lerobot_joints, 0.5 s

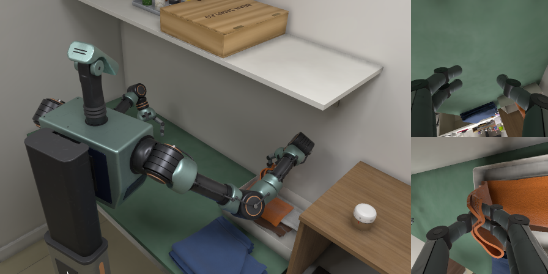R joints 33 42 75 68 -102 106, 572 -416 205, 22 47 -85, -24 -82 -52, 0, tips 0 -9 147, 12 6 147, -12 6 147. L joints 39 8 66 39 -111 143, 584 186 122, -11 -50 -86, 73 -62 27, 51, tips 0 34 145, 12 -33 147, -12 -34 147. Torso joints 724. Base. Camera -666 -780 1243, 71 39 -58, 51 -86 4
{"right_j1.pos": 33.3, "right_j2.pos": 42.2, "right_j3.pos": 75.4, "right_j4.pos": 68.2, "right_j5.pos": -101.6, "right_j6.pos": 106.2, "right_grip.pos": 0, "right_thumb_x.pos": 0.0, "right_thumb_y.pos": -8.9, "right_thumb_z.pos": 146.6, "right_index_x.pos": 11.5, "right_index_y.pos": 5.6, "right_index_z.pos": 147.1, "right_middle_x.pos": -11.5, "right_middle_y.pos": 5.6, "right_middle_z.pos": 147.2, "left_j1.pos": 39.5, "left_j2.pos": 8.1, "left_j3.pos": 66.3, "left_j4.pos": 38.7, "left_j5.pos": -111.3, "left_j6.pos": 142.9, "left_grip.pos": 40, "left_thumb_x.pos": 0.0, "left_thumb_y.pos": 34.3, "left_thumb_z.pos": 145.1, "left_index_x.pos": 11.5, "left_index_y.pos": -33.4, "left_index_z.pos": 146.6, "left_middle_x.pos": -11.5, "left_middle_y.pos": -33.5, "left_middle_z.pos": 146.7, "t1.pos": 723.7, "forward.pos": 0.0, "left.pos": 0.0, "turn_left.pos": 0.0}

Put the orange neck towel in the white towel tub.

{"right_j1.pos": 33.2, "right_j2.pos": 43.3, "right_j3.pos": 71.1, "right_j4.pos": 67.1, "right_j5.pos": -100.9, "right_j6.pos": 101.6, "right_grip.pos": 0, "right_thumb_x.pos": 0.0, "right_thumb_y.pos": 11.7, "right_thumb_z.pos": 135.9, "right_index_x.pos": 11.5, "right_index_y.pos": -9.4, "right_index_z.pos": 139.9, "right_middle_x.pos": -11.5, "right_middle_y.pos": -9.6, "right_middle_z.pos": 140.0, "left_j1.pos": 39.5, "left_j2.pos": 8.1, "left_j3.pos": 66.3, "left_j4.pos": 38.7, "left_j5.pos": -111.3, "left_j6.pos": 142.9, "left_grip.pos": 41, "left_thumb_x.pos": 0.0, "left_thumb_y.pos": 34.4, "left_thumb_z.pos": 145.1, "left_index_x.pos": 11.5, "left_index_y.pos": -33.3, "left_index_z.pos": 146.6, "left_middle_x.pos": -11.5, "left_middle_y.pos": -33.6, "left_middle_z.pos": 146.7, "t1.pos": 723.7, "forward.pos": 0.0, "left.pos": -0.1, "turn_left.pos": 0.0}
